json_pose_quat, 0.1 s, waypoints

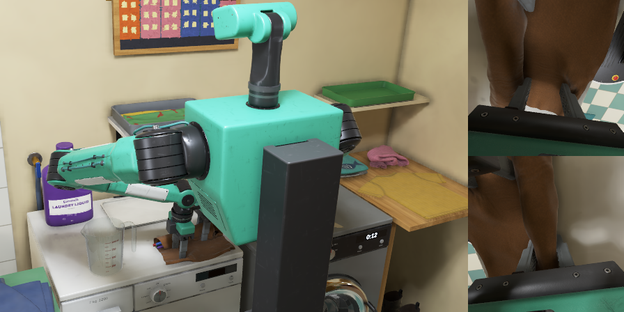R 488 -70 15, 0 13 -99, 100 0 0, 30. L 431 40 16, 8 3 -100, -100 2 -8, 48. Base. Camera -1005 691 991, 80 -47 -38, -49 -87 5
{"right": {"position": [0.488, -0.070, 0.015], "rotation": [0.044, -0.707, -0.704, -0.046], "gripper": 0.030}, "left": {"position": [0.431, 0.040, 0.016], "rotation": [0.041, -0.699, 0.714, -0.017], "gripper": 0.048}, "base": [0.000, 0.000, 0.000]}

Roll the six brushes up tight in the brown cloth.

{"right": {"rotation": [0.043, -0.708, -0.704, -0.048], "gripper": 0.028}, "left": {"position": [0.428, 0.041, 0.013], "rotation": [0.041, -0.698, 0.715, -0.016], "gripper": 0.065}}
